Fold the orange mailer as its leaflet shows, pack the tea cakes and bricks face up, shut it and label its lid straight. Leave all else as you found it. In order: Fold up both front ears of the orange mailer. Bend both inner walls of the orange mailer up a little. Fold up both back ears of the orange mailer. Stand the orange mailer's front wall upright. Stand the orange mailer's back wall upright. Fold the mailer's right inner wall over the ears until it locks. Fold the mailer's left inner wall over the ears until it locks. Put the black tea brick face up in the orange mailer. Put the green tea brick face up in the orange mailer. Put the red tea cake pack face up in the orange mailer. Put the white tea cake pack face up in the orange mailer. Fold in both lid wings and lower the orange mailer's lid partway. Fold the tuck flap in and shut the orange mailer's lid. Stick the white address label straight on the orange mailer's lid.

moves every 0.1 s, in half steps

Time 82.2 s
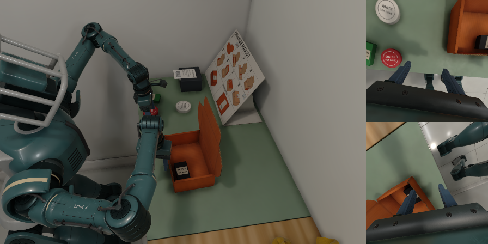C545 R477712405500600500401500510056e469657330 L467717478518598500502500400079e407653533

hold
hold
R529492472502494500494 L493502541500502504500
R558486443504486500500 L485506582501506508493
R570482429506484499500 L484512605499508510500
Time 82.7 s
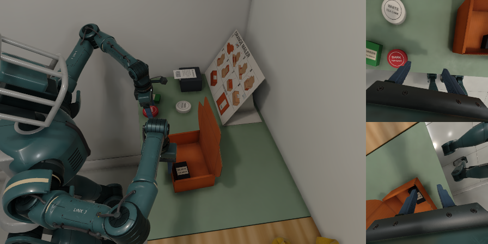C545 R483711399500600501400500505050e468658325 L466717486515599500501500400077e402656536

R569484432506484499500 L486518608501508510500e443538529
R571484431506484501500 L489522612501508510500e448534522
R570482429504484502500 L489522610501508510500
R570482429504482500500 L489522612501506510500
R569484432504482500500 L491522610501506510500
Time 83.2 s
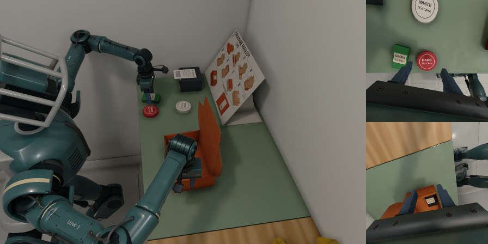C545 R501706381499600507401499490050e463663314 L463723515506600499493500400072e389666542

R569484432506484499500 L491522610501508510500
R565484436504486500500e495500493 L492520602503508510500
R540490459502490498500e498494498 L495512565
R515496486 L499504524
hold
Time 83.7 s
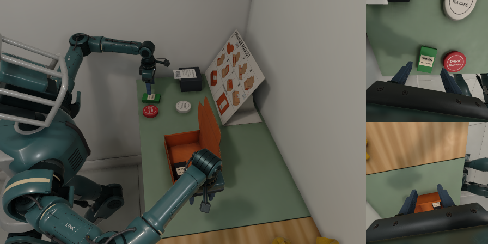C545 R514703368498599510402500480050e462663312 L461727535500600500489500401072e386670543

R500500500500500500500 L502500498500500500500
L502500498
hold
hold
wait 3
L502498500
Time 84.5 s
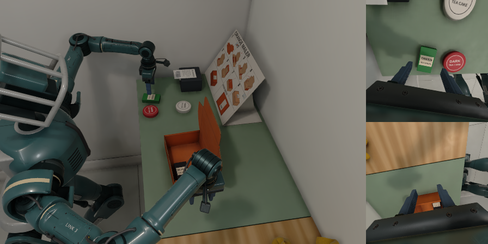C545 R514703368498599510402500480050e462663312 L461727535500600500489500401072e386670543

hold
L500500500
hold
L498518502
L499550508500498500500
L499572510500496500500e502528504
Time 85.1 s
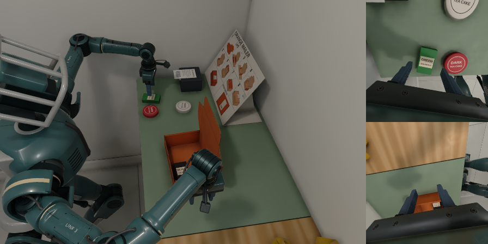C545 R514703368498599510402500480050e462663312 L461731536500600500489500401072e387671543

L501572508
L500556504
R500500500 L500538500
L500522500500500500477
L500510500
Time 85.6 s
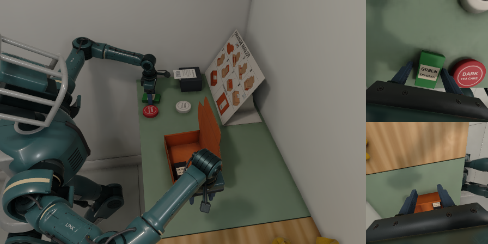C545 R514703368498599510402500480050e462663312 L461744537500600500491500400072e388675544

hold
hold
hold
hold
L500454498
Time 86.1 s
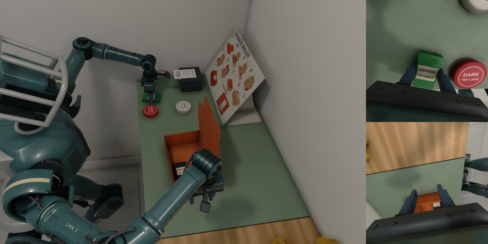C545 R514703368498599510402500480050e462663312 L461745537500600500491500400051e388675544

L503412492500502500497
L512402468500512500500
L523422439500524500500
L531450418500532500500e545464487
L536470407500536500500
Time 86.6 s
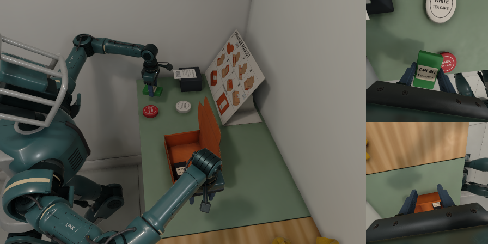C545 R514703368498599510402500480050e462663312 L465725526500600500476500403051e392669542

L537480403500538500500
L537482401500538500500
L537482399500538500500
L537482401500538500500e569474466
L537482403500538500500e568472460
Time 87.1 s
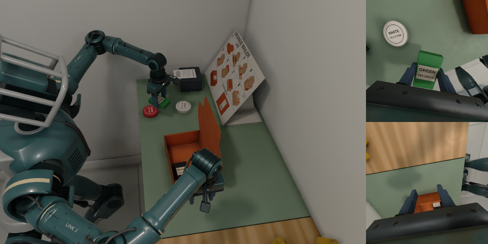C545 R514703368498599510402500480050e462663312 L475720499500600501444500417051e409662535

L537484403500538500500e567476456
L537486403500538500500e569480450
L537488403498538500500e566482446
L539490401498538500500e566486440
L539492401500538500500e565492436
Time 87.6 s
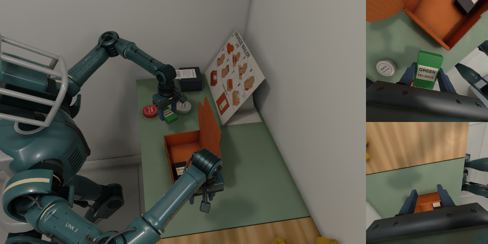C545 R514703368498599510402500480050e462663312 L485717474499600500419500442051e428657521

L537492401500538498500e561494433
L535492401500538498500e556496429
L537500401500538500500e554502423
L534512409500536500500e550510426
L521548437498526500500e535526454
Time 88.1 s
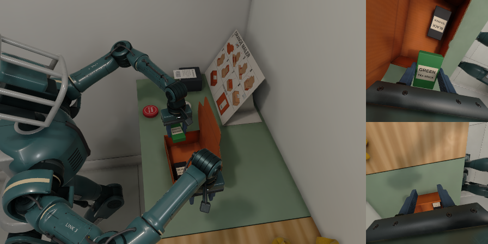C545 R514703368498599510402500480050e462663312 L495717448499600501404500473051e443657501

L506582469498514498500e522538483
L495598493e514544500
L490588499e507538507
L492572501500500500500
L496554498
